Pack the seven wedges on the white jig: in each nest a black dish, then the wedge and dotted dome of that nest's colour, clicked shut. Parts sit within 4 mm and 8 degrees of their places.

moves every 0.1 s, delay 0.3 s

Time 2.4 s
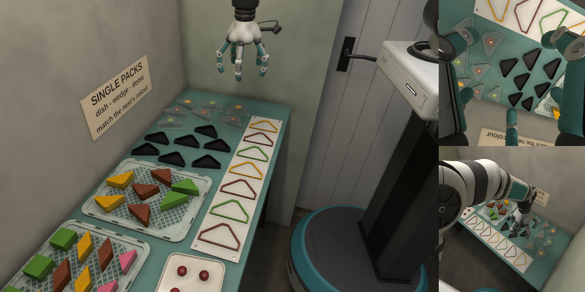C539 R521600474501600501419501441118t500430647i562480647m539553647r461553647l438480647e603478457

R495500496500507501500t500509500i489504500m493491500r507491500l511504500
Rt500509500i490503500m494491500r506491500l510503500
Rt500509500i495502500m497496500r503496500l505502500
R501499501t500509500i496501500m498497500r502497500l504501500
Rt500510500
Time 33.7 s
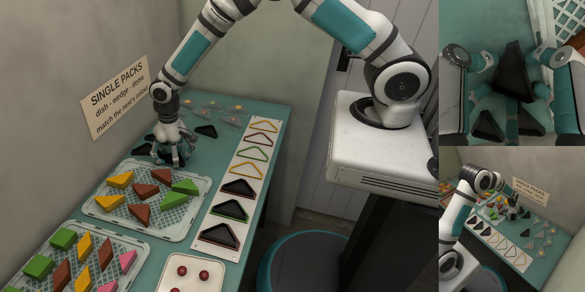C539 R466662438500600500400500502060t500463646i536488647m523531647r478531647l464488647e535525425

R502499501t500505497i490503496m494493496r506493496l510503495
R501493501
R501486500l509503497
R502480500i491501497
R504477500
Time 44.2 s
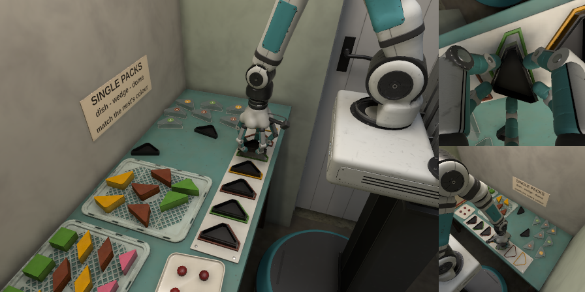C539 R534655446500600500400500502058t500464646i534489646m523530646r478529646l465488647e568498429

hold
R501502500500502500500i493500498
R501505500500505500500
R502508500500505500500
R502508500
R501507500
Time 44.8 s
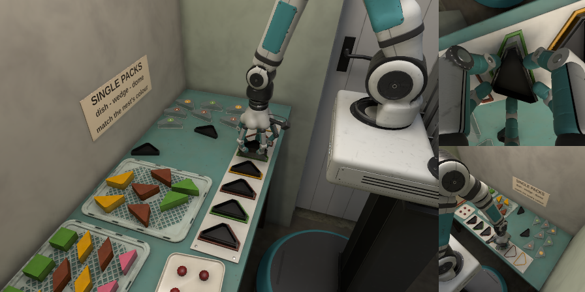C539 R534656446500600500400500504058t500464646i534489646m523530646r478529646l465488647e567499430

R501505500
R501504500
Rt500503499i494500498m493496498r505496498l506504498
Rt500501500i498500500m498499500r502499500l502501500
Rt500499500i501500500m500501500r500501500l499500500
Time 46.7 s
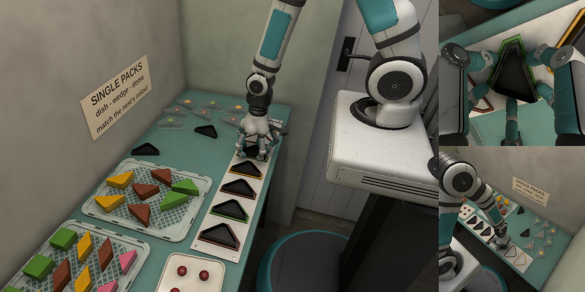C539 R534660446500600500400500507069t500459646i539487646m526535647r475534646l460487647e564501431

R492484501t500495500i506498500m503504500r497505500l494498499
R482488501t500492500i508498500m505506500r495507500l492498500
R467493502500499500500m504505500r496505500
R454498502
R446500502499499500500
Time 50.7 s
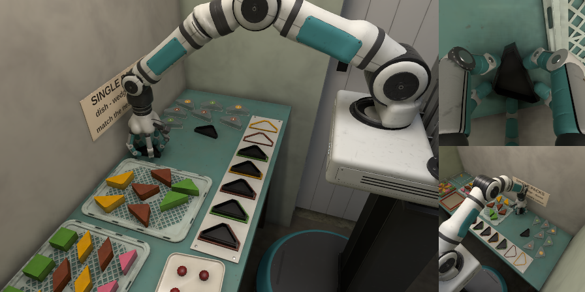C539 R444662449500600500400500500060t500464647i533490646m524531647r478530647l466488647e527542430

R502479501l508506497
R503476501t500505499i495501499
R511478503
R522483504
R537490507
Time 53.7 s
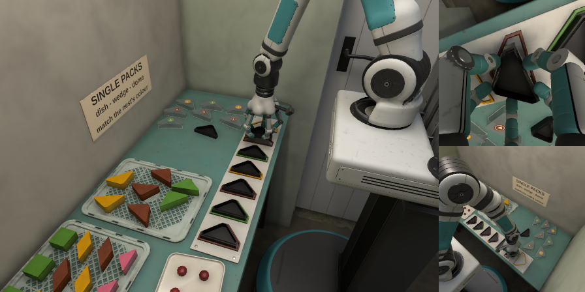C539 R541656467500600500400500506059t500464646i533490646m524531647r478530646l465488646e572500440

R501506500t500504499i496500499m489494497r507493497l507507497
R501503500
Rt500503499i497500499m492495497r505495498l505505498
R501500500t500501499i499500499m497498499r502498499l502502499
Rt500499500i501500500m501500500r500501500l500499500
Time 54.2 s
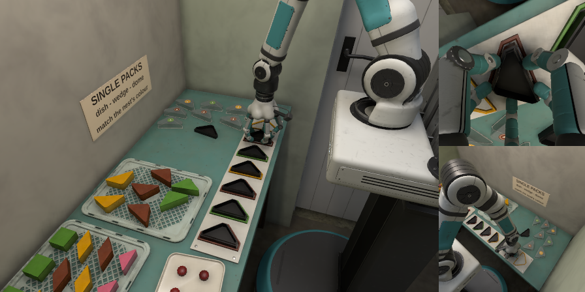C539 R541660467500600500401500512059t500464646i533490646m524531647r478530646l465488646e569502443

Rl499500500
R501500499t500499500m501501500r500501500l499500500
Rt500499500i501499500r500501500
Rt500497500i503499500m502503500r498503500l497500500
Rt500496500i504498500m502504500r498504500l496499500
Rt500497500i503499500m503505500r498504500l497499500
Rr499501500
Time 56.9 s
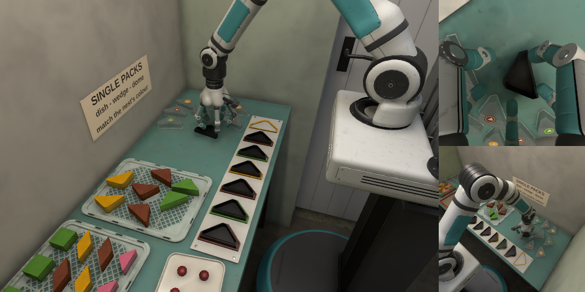C539 R497655478500600500402500519074t500455646i543486647m526536647r474536646l457486647e552514444

hold
hold
hold
R501502500
R501506499500501500500
R501508499
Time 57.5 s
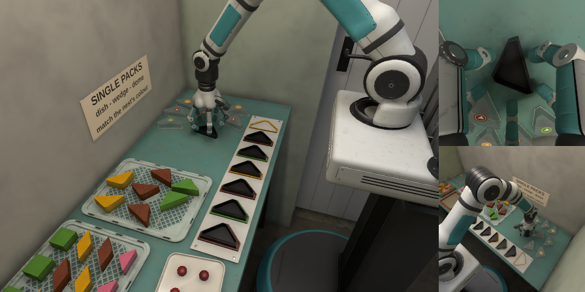C539 R494657479500600500402500519074t500455646i543486647m526536647r474536646l457486647e550517445

R501509500
R501507500
R501504500t500501500i498500500m499499500r501499500l502501500
Rt500505500i495502500m497496500r503496500l505502500
R501500500t500508500i492503500m495493500r505493500l508503500
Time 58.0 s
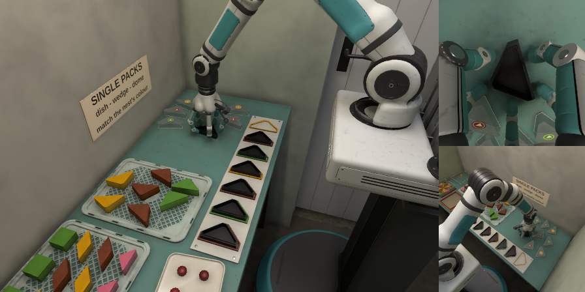C539 R494661479500600500402500520074t500455646i543486647m526536647r474536646l457486647e549519446

Rt500510500i490503500m494491500r506491500l510503500
Rt500511500i489503500m493491500r507491500l511503500
Rt500503500i498500499m499499499r501498499l502500499
Rt500502498i494502497m496496497r503496497l506502497
Rt500505497i490503496m494492496r506492496l510503496
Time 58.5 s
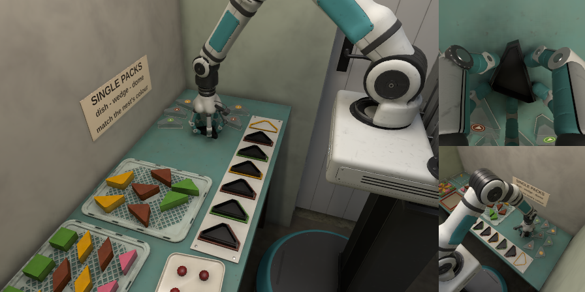C539 R494662479500600500402500520058t500463647i535489647m522530647r478530647l464488648e548519446

R501499500i491502497r506493497
R501494500m494493497
R502489500l509504497
R502483500
R503480501m494494498
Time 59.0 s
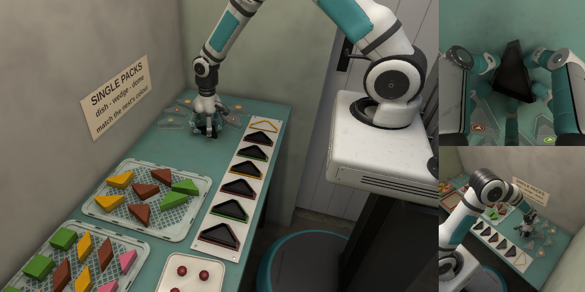C539 R494661479500600500402500520057t500463646i535489646m522529646r479529646l465488647e548519446

R510482502500499500500
R521486503500497500500
R537492505500496500500
R550497508500495500500
R558499510500495500500
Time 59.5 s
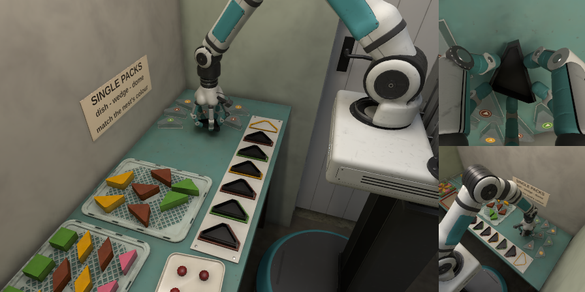C539 R497653479500600500402500519057t500463646i535489646m522529646r479529646l465489647e552514444

R561500510500495500500i491501497m493494497l509503497
R563501509500494499500
R561503509500494499500
R553504508500495499500
R542505507500496499500
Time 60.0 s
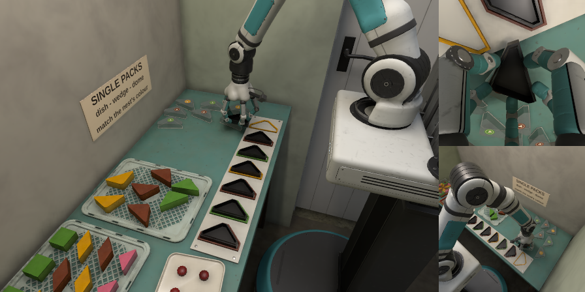C539 R525652484499600500400499510057t500463646i535489646m522529646r479529646l465489647e566505446

R527505504500497499500
R514503502
R505501500
R502500500
Rm493495497r505494498
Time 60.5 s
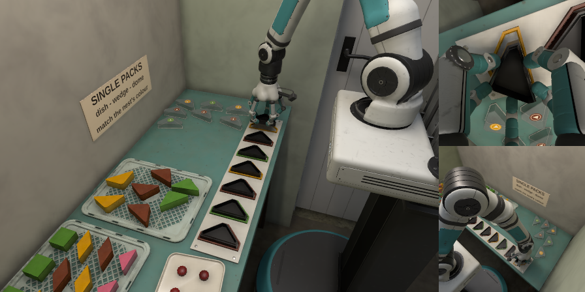C539 R548655487500600500400500502057t500463646i535489646m522529646r479529646l465489647e576502450

hold
hold
hold
R500499499
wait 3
R500503499500499501500
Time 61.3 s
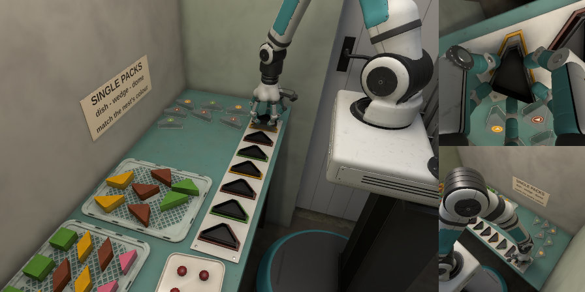C539 R548655487500600500400500502057t500463646i535489646m522529646r478529646l465489647e576502450

R500506499
R501507499
R501508500
R500507500
R500506500i491500497r506495497l509504496
R501503500
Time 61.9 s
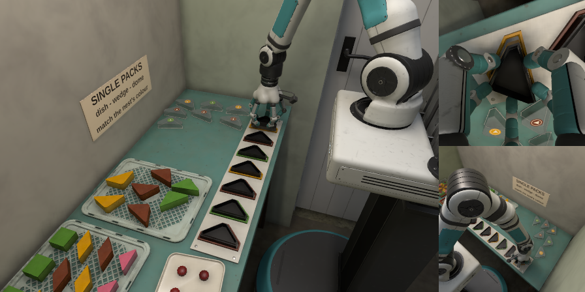C539 R548657487500600500400500501057t500463646i535489646m522529646r478529646l465489647e575504451

R501502499t500504498i493500498m494497498r505496498l507503497
R501500499t500501500i498500500m498499500r501498500l502501500
Rt500499500i501500500m500501500r499500500l500500501
Rl499499501
Rt500499500i501499500m500501500r500501500
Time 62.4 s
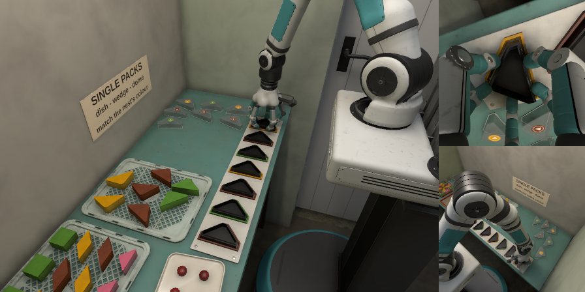C539 R547660487500600500400500501058t500463646i535489646m522530646r479530646l465489646e574505453

Rt500499500i501499500m500501500r500501500l498499500
Rt500497500i503498500m502502500r498503500l496499500
Rt500496500i504498500m502503500r498503500l495498500
Rt500498500i504498500l495498500
Rt500499500l498499500
Rt500499500l499500500
Rm500501500r500501500
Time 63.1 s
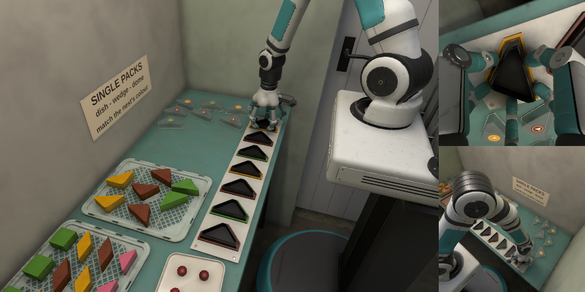C539 R547660487500600500400500501065t500460646i538488646m524532646r476532646l461488646e574505453

R501498500
R501494500
R501490500
R500485499
R499482498t500501500i499500500m499499500r501499500l501500500
R494483492500501500500t500504500i496501500m498496500r502497500l505501500
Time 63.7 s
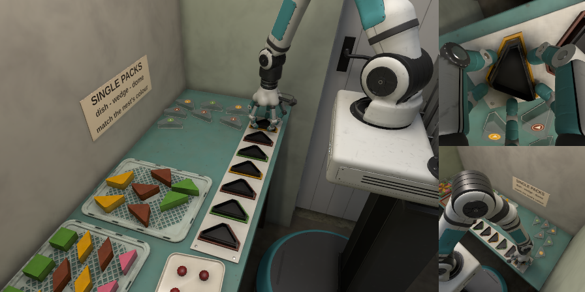C539 R547659487500600500400500501069t500458646i541487646m525534646r475534646l459487646e574505453

R487487483500502500500
R475493471500504500500t500501500m498498500l503501500
R466497461500505500500t500505499i493502498m495494498r505493498l507503498
R460499454500505500500t500499500i500500501m499500500r499500500l500501500
R458500451500505500500t500503499i496501499m498496499r502497499l504502499
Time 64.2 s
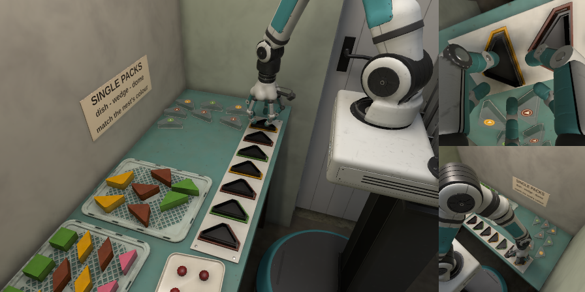C539 R541651480500600500400500504062t500461646i537488646m523531646r477532646l463488646e575500444

R457500450499505501500t500499501i502499501m502502501r498502501l498499501
R457499450499505501500i501500500
R457499451499505501500r499502501
R457500451499506501500
R457500451499506501500
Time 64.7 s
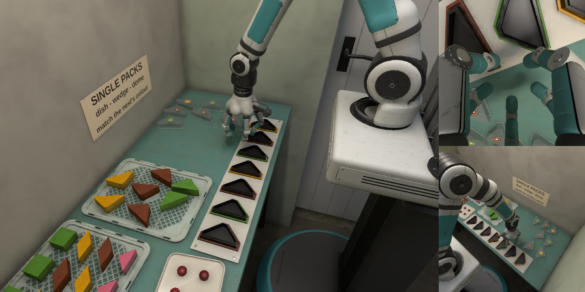C539 R518651454500600501401500514058t500462646i535488646m522529646r478530646l465489646e564501431

R456499450499505501500
R456499450499505500500
R456499451499505500500
R457499451500505501500
R457499451500506501500
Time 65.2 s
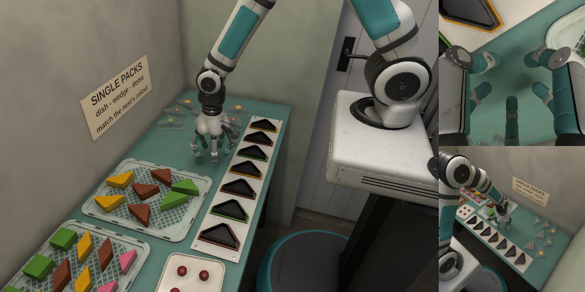C539 R494651427500600500403500524060t500462647i536488646m522530646r478531647l464488646e553506418

R457499451499506501500
R457499452499505501500
R457500452499505501500
R459502453499505501500
R465503459499505501500
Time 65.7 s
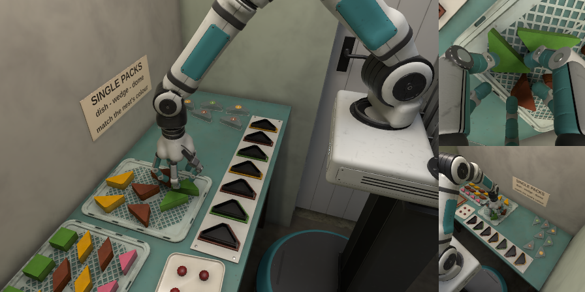C539 R471651400500600501406500534060t500462647i536488646m522530646r478531647l464488646e542515406

R472504468499504501500
R482503480
R492502490500501500500
R498500497
hold
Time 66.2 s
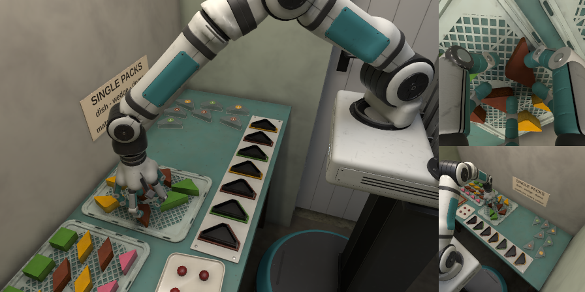C539 R453653381500600500409500541060t500462647i536489646m522530646r478531647l464488646e534527397

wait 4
R501498501
hold
hold
R502499501
hold
R501499501
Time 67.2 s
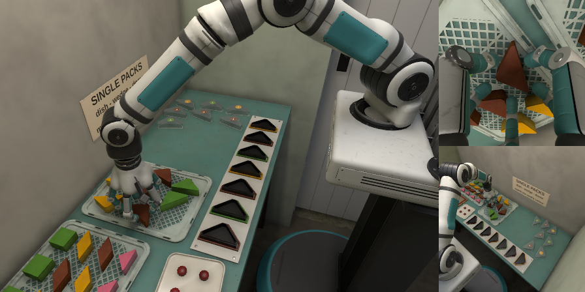C539 R452654380500600500409500541060t500462647i536488646m522530646r478531647l464488646e532529396

R501502501
R501506501
R501509501
R501509501
R502507501
R502504500t500502500i499500500m499499500r501499500l501501500
R501501500t500506500i496501500m497496500r503496500l505502500
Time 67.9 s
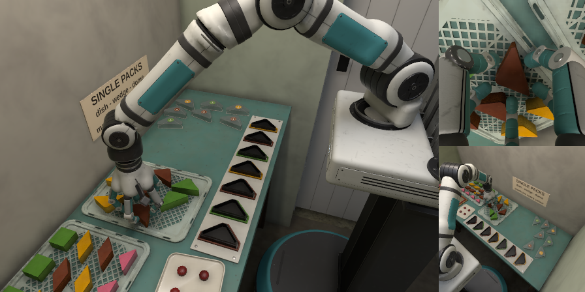C539 R452656380500600500409500541060t500462647i536488646m522530646r478531647l464488646e531531396

Rt500509500i492502500m495493500r505493500l508503500
R501499501t500510500i490503500m494491500r506491500l510503500
Rt500511500i489504500m493491500r507490500l511503500
Rt500501500i496501500m499500500r503496500l501500500
Rt500503498i496501498m497496498r503497498l505501498
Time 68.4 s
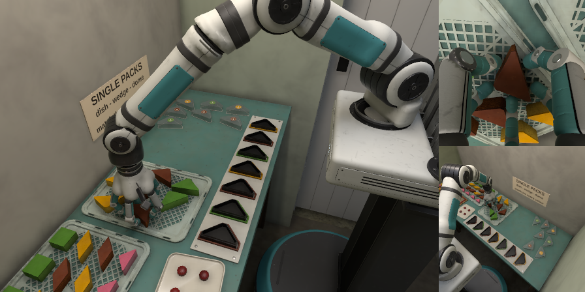C539 R452659380500600500409500541051t500467647i533489646m520527647r480528647l468490647e531532395

Ri496501497m496496497r503496497l505501497
Rt500504498r503497497
R502494500m497496498l504501498
R502487500
R501480500
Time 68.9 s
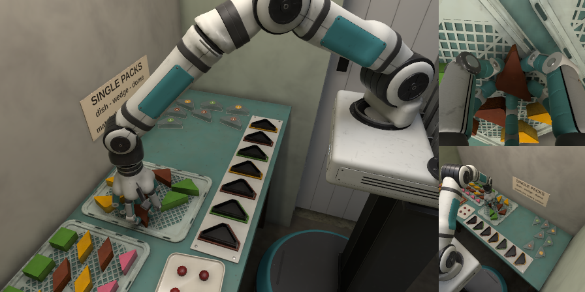C539 R452659380500600500409500541042t500472647i529491647m517524647r483523647l473491647e531532396

R503478500
R511480498500498500500
R521485495500495500500
R536491490500492500500l502501500
R550496486500489500500
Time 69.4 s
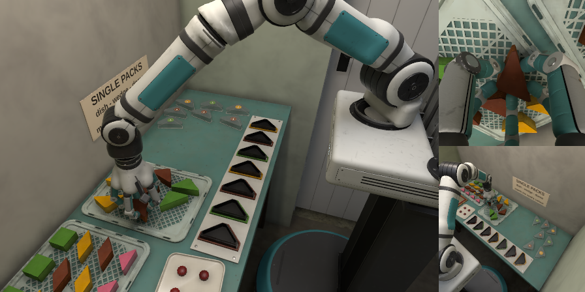C539 R453652380500600500409500541041t500472647i528491646m517523647r483523646l473491646e533528396

R559498484500488500500
R562499483500487500500
R563501482500487500500
R561503483500487499500
R553504486500488499500
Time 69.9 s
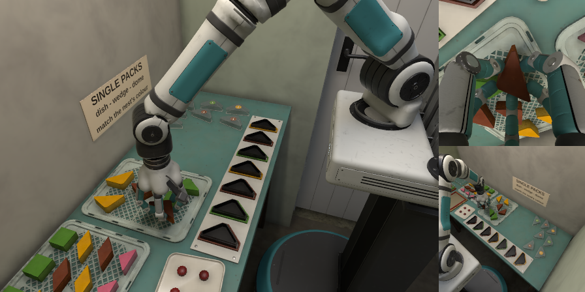C539 R477648373499600500403499524041t500472647i528491646m517523646r483523646l473491647e548512392

R543505489499491499500
R527505493499494499500
R514503497500497499500
R505501499500499500500
R502500500
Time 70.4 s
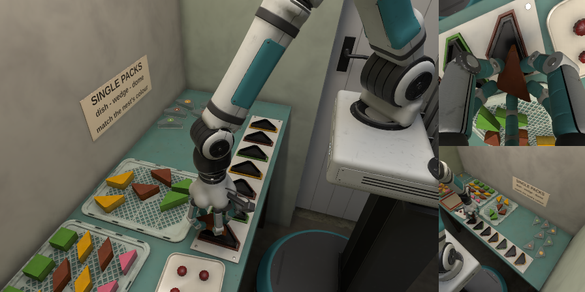C539 R503650365499600500400499504041t500472647i528491646m517523646r483523646l474492647e558505389

hold
hold
R501502501
R500505501500499500500
R500508501
R501509501
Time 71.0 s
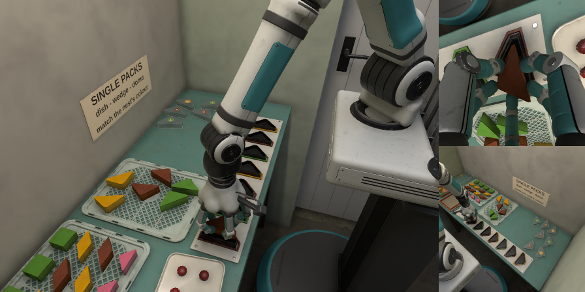C539 R506652364500600500400500501041t500472647i528491646m517523646r483523646l474492647e558505388

R501508501
R501505501
R501503501
R501502500t500503499i498500499m499497499r501498499l501501499
Rt500501500i499500500m500499500r501499500
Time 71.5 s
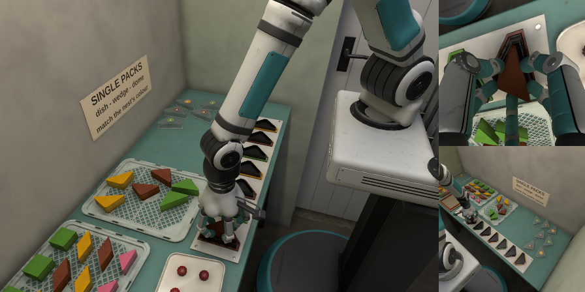C539 R506656364500600500400500501041t500472647i528491646m517523646r483523646l474492647e556507387

Rt500499500i501500500m500501500r500501500l499500500
hold
R501499501t500499500i501500500m501501500r499501500l499499500
Rt500499500i501499500m501501500r499501500l499499500
Rt500497500i503499500m502503500r498503500l497499500
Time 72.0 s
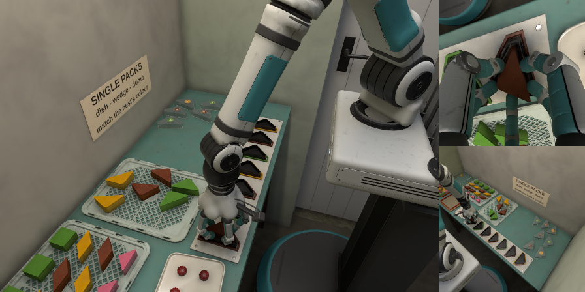C539 R506657364500600500400500501043t500471647i529491646m518524647r483524647l473492647e555508387

Rt500493500i507498500m504507500r496505500l493498500
Rt500493500i507498500m504507500l493498500
Ri504498500m503504500
Ri501499500m501501500
hold
hold
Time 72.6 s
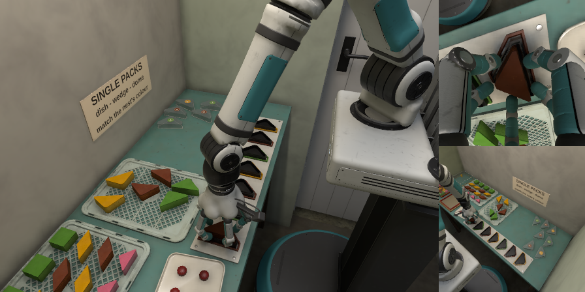C539 R506657364500600500400500501058t500463647i536489646m522530647r479529647l466489647e555508387

hold
R501498501
R501494501
R501490500
R501485501
R500482502500498500500t500499500i501500500m501501500r499502500l499499500
R493484507500495500500t500496500i503499500m502503500r498503500l496499500
R484488514500490500500r498503500
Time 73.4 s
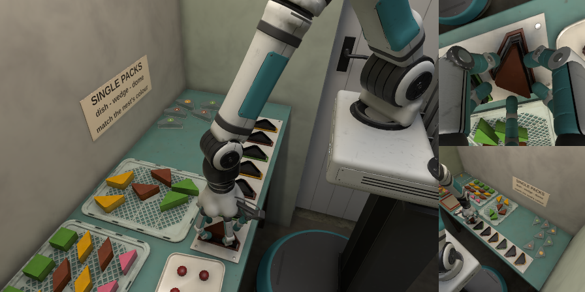C539 R506655364500600500400500501059t500463647i536488646m522530647r478530647l465489647e557506388

R470493524500484500500
R459498532500478500500
R452502537500475500500
R451505539500475500500
R457507535500477501500
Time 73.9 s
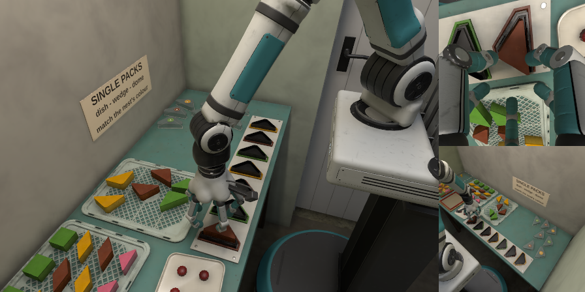C539 R496648372500600500402500481066t500459647i538487646m524533647r476533647l461488647e554506394

R466509528500480501500
R478508518501486501500
R490506509501493501500
R498502503
hold
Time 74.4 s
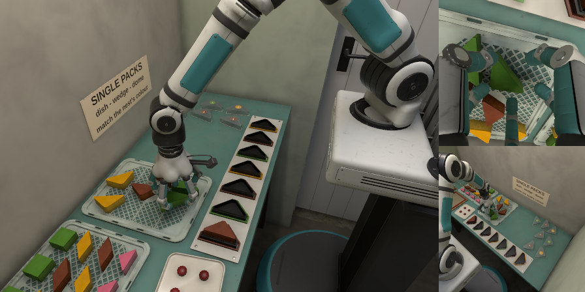C539 R473652389500600499418500443066t500459647i539487646m524533647r476533647l461488647e542516401

R501499500500500500500
hold
hold
R501502501
R501506501
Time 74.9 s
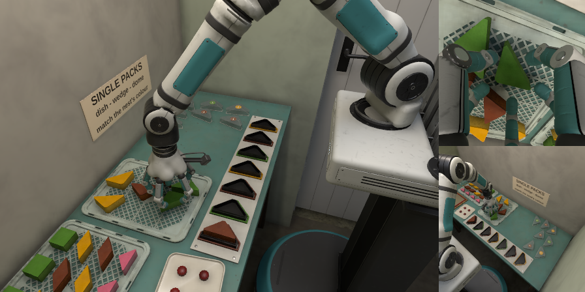C539 R471654391500600500420500440066t500459647i539487646m524533647r476533647l461488647e541517401

R501509501
R501509500
R501507500
R501504500t500503500i499501500m499498500r501498500l502500500
R501502501t500506500i496502500m497496500r503496500l505501500
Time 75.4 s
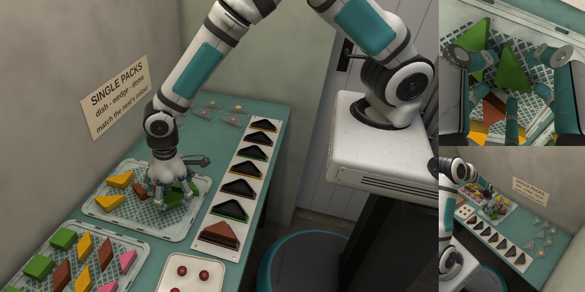C539 R471657391500600500420500440066t500459647i539487646m524533647r476533647l461488647e539519401

Rt500509500i492503500m495493500r505493500l509503500
Rt500510500i490503500m494491500r506491500l510503500
Rt500511500i489503500m493490500r507490500l511504500
Rt500506500i489503500m493491500r507491500l511504500
Rt500502498i499500499m498498498r502498498l503501498
